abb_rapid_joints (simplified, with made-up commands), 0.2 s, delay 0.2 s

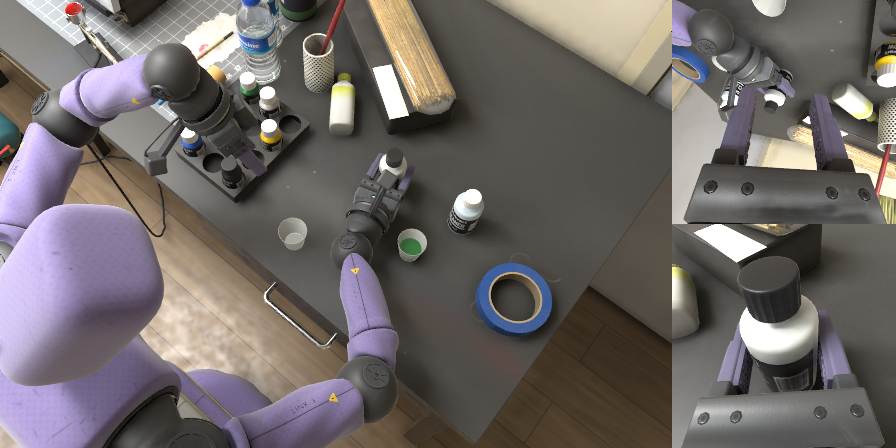R joints 77 27 -89 76 -27 -35 -74, 599 -52 45, 95 27 -13, 27 -96 0, 43. L joints 97 36 -52 101 -88 101 -138, 411 70 194, 20 -37 -91, 42 87 -26, 40. Torso joints 203. Camera 160 -294 920, 31 26 -91, 65 -76 0
T_ROB_R: MoveAbsJ [76.8,27.2,-88.9,75.7,-27.5,-35.1,-74.3], v10, fine, tool0;
T_ROB_R: g_MoveTo 43.0;
T_ROB_L: MoveAbsJ [96.8,35.9,-51.6,101.2,-87.6,101.0,-138.2], v10, fine, tool0;
T_ROB_L: g_MoveTo 40.0;
Set_torso [203.5];

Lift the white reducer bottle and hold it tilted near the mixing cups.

T_ROB_R: MoveAbsJ [77.9,27.6,-89.3,76.8,-25.6,-35.6,-75.5], v40, fine, tool0;
T_ROB_R: g_MoveTo 37.0;
T_ROB_L: MoveAbsJ [96.8,36.0,-51.5,101.3,-87.6,101.0,-138.2], v10, fine, tool0;
